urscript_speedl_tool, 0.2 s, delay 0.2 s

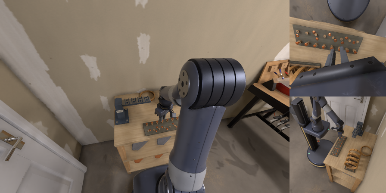R 116 590 423, 0 100 1, -77 1 -64, 18. Base. Head -10 43. Camera 711, 0 68 73, 100 0 0

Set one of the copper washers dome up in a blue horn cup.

speedl(in_tool([-0.022, 0.035, 0.011, 0.00, 0.00, -0.75]), a=5)
rq_move(214)
set_base([0.000, 0.000, 0.00])
set_head([0.00, 0.00])
